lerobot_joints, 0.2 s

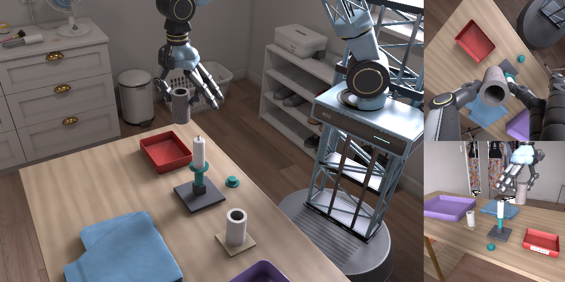R joints 62 27 44 97 -20 65 -133, 622 -317 324, -1 1 -100, -50 86 1, 49, tips 0 -38 176, 30 114 166, 0 35 178, -30 114 166. Torso joints 471. Camera 1285 475 907, -58 -57 -59, -71 70 1
{"j1.pos": 62.4, "j2.pos": 27.0, "j3.pos": 44.2, "j4.pos": 96.8, "j5.pos": -20.3, "j6.pos": 65.4, "j7.pos": -132.7, "grip.pos": 32, "thumb_x.pos": 0.0, "thumb_y.pos": -37.5, "thumb_z.pos": 175.8, "index_x.pos": 30.3, "index_y.pos": 113.8, "index_z.pos": 165.9, "middle_x.pos": 0.0, "middle_y.pos": 35.0, "middle_z.pos": 178.1, "ring_x.pos": -30.3, "ring_y.pos": 113.7, "ring_z.pos": 165.5, "t1.pos": 471.0}

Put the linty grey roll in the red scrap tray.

{"j1.pos": 63.6, "j2.pos": 29.6, "j3.pos": 42.4, "j4.pos": 96.9, "j5.pos": -22.2, "j6.pos": 62.7, "j7.pos": -134.6, "grip.pos": 23, "thumb_x.pos": 0.0, "thumb_y.pos": -35.1, "thumb_z.pos": 175.3, "index_x.pos": 30.3, "index_y.pos": 113.7, "index_z.pos": 166.0, "middle_x.pos": 0.0, "middle_y.pos": 31.5, "middle_z.pos": 177.5, "ring_x.pos": -30.3, "ring_y.pos": 113.4, "ring_z.pos": 165.7, "t1.pos": 471.0}
